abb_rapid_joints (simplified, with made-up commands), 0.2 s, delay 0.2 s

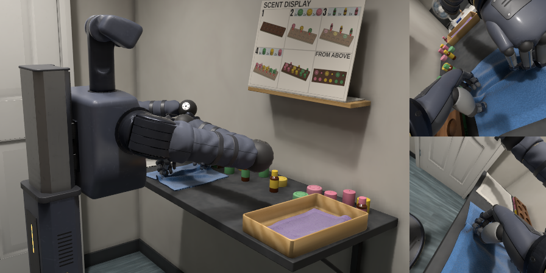R joints 74 14 -84 115 66 -62 16, 346 131 828, 0 1 -100, 8 100 2, 0, tips 17 51 120, 22 59 126, 4 51 122, -12 51 122, -28 54 109. L joints 74 46 -76 96 108 -69 -51, 501 129 832, 0 -1 -100, 8 100 -1, 41, tips 15 -19 124, 21 -75 125, 4 -75 125, -12 -76 121, -28 -77 109. Torso joints 571. Base. Camera -527 -1153 1342, 62 75 -24, 77 -63 1
T_ROB_R: MoveAbsJ [73.7,13.7,-84.2,114.9,66.3,-61.5,15.9], v10, fine, tool0;
T_ROB_R: g_MoveTo 0.0;
T_ROB_R: Set_thumb [17.2,51.0,120.4];
T_ROB_R: Set_index [22.2,59.4,126.1];
T_ROB_R: Set_middle [4.4,50.9,122.3];
T_ROB_R: Set_ring [-12.5,51.1,121.7];
T_ROB_R: Set_little [-28.0,53.6,109.2];
T_ROB_L: MoveAbsJ [74.1,46.4,-75.8,96.3,107.8,-68.6,-51.1], v10, fine, tool0;
T_ROB_L: g_MoveTo 40.6;
T_ROB_L: Set_thumb [15.2,-19.0,124.5];
T_ROB_L: Set_index [20.8,-74.7,125.1];
T_ROB_L: Set_middle [4.4,-74.6,125.5];
T_ROB_L: Set_ring [-12.4,-75.5,121.5];
T_ROB_L: Set_little [-27.7,-77.4,109.3];
Set_torso [571.1];
Set_base [0.0,0.0,0.0];

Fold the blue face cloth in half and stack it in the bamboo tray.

T_ROB_R: MoveAbsJ [72.6,13.9,-85.0,114.6,65.2,-60.8,15.6], v30, fine, tool0;
T_ROB_R: Set_thumb [21.1,80.9,99.4];
T_ROB_R: Set_index [19.1,32.3,113.0];
T_ROB_R: Set_middle [4.2,46.8,119.4];
T_ROB_R: Set_ring [-12.5,51.0,121.7];
T_ROB_L: MoveAbsJ [72.7,46.2,-76.1,95.9,107.0,-67.6,-52.0], v40, fine, tool0;
T_ROB_L: g_MoveTo 41.2;
T_ROB_L: Set_thumb [15.4,-18.6,124.5];
T_ROB_L: Set_index [20.8,-75.0,125.0];
T_ROB_L: Set_middle [4.2,-75.3,125.5];
T_ROB_L: Set_ring [-12.4,-75.8,121.4];
T_ROB_L: Set_little [-27.6,-77.7,109.3];
